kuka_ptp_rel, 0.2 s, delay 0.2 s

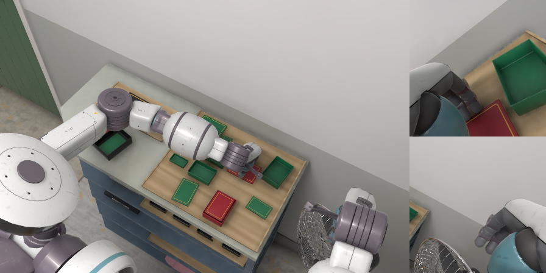R joints 46 95 18 103 94 -88 14, 564 -591 1318, 0 0 -100, 100 0 0, 76, tips 22 10 153, 30 107 155, 6 106 155. L joints 110 4 -94 82 45 -84 87, 794 -206 894, 1 5 -100, -99 -11 -1, 65, tips 21 -16 153, 30 -102 155, 6 -100 155. Torso joints 430. Base. Camera 6 -549 2267, 47 33 -81, 61 -79 3

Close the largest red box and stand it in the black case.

R: GRIP(76.0)
L: GRIP(47.8)
L: SET_thumb({thumb_x 0.0, thumb_y -8.3, thumb_z -0.8})
L: SET_index({index_x 0.1, index_y 13.2, index_z 0.3})
L: SET_middle({middle_x -0.1, middle_y 5.9, middle_z 0.0})
